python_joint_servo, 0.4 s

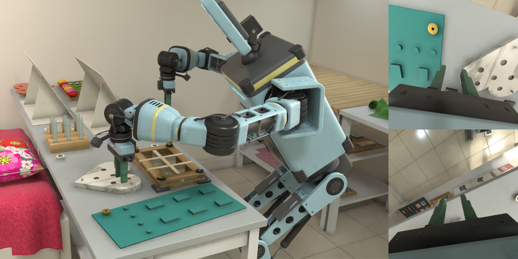R joints 107 81 -65 129 -86 98 47, 386 -374 107, 0 0 -100, -1 100 0, 35. L joints 120 37 -81 72 85 -96 52, 634 278 87, 0 0 -100, 29 -96 0, 35. Torso joints 305. Base. Camera 708 1622 727, -21 -92 -34, -98 21 3
right.servo_j([1.873, 1.420, -1.140, 2.251, -1.510, 1.713, 0.820])
right.gripper.move(0.035)
left.servo_j([2.094, 0.638, -1.409, 1.251, 1.482, -1.675, 0.900])
left.gripper.move(0.035)
torso.move(0.305)
base.move(0.000, 0.000, 0.000)

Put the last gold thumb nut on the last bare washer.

left.servo_j([2.108, 0.588, -1.395, 0.900, 1.441, -1.658, 0.577])
